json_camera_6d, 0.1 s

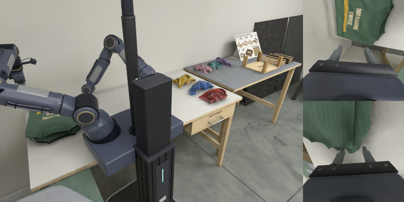R -433 137 1227, -21 94 26, 66 -6 75, 56. L -707 -75 1058, -12 72 68, 52 63 -57, 70. Base. Camera 1589, -3 -86 -50
{"right": {"position": [-0.433, 0.137, 1.227], "rotation": [-0.717, -0.330, 0.614, 0.664, -0.055, 0.745], "gripper": 0.056}, "left": {"position": [-0.707, -0.075, 1.058], "rotation": [0.844, -0.286, 0.453, 0.521, 0.633, -0.572], "gripper": 0.070}, "base": [0.000, 0.000, 0.000]}

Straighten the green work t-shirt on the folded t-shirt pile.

{"right": {"position": [-0.434, 0.147, 1.234], "rotation": [-0.752, -0.312, 0.580, 0.622, -0.048, 0.781], "gripper": 0.056}, "left": {"position": [-0.706, -0.075, 1.058], "rotation": [0.845, -0.285, 0.453, 0.521, 0.634, -0.572], "gripper": 0.070}, "base": [0.000, 0.000, 0.000]}
